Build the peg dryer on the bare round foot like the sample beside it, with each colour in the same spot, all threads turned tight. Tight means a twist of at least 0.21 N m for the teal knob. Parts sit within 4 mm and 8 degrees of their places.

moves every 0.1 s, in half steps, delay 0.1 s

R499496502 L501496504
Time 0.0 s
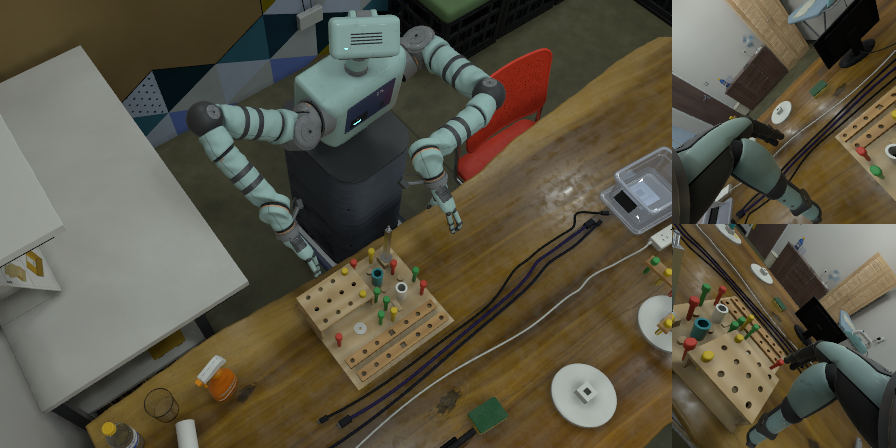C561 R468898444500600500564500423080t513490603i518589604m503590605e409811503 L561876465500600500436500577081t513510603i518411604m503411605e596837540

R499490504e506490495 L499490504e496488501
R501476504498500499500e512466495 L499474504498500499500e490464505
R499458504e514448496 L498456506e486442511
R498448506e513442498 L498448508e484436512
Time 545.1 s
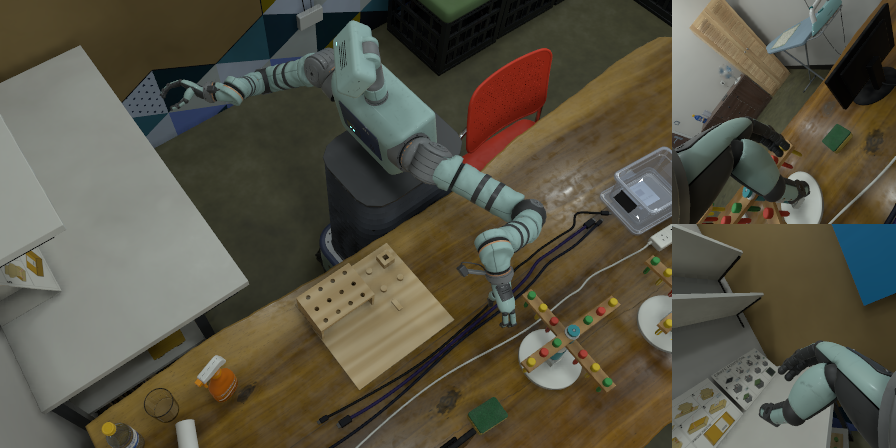C561 R363870569419523446442485580042t513512604i518567605m503567605e428913627 L589874394500600500458500591045t513490605i517432606m504433605e619872463

hold
hold
hold
hold
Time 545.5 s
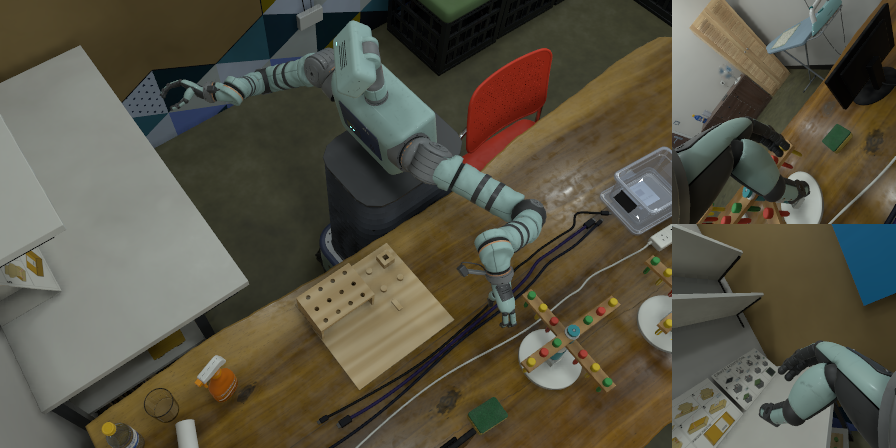C561 R363870569419523446442485580042t513512604i518567605m503567605e428913627 L589874394500600500458500591045t513490605i517432606m504433605e619872463

done
